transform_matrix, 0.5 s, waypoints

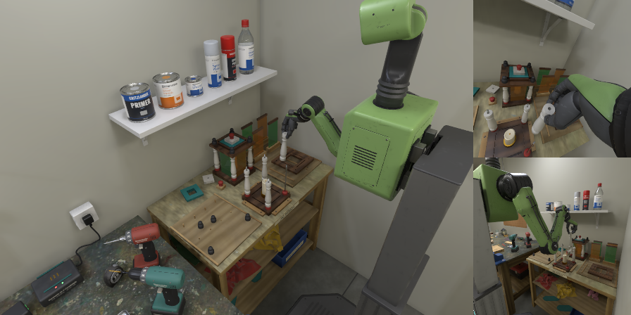R 501 -232 372, 18 17 -97, 80 -60 4, 17, tips 15 30 124, 24 64 126, 6 60 125, -10 38 59. Base. Camera -152 714 1067, 59 -56 -58, -72 -70 -5
matrix: 0.573 0.799 0.183 0.501 0.781 -0.599 0.174 -0.232 0.248 0.043 -0.968 0.372; gripper: 0.017; thumb: 0.015 0.030 0.124; index: 0.024 0.064 0.126; middle: 0.006 0.060 0.125; ring: -0.010 0.038 0.059
base: 0.000 0.000 0.000

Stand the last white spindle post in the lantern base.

matrix: 0.563 0.814 0.142 0.476 0.795 -0.581 0.176 -0.223 0.226 0.014 -0.974 0.370; gripper: 0.002; thumb: 0.016 0.044 0.120; index: 0.023 0.056 0.123; middle: 0.006 0.055 0.123; ring: -0.010 0.037 0.059
base: 0.000 0.000 0.001
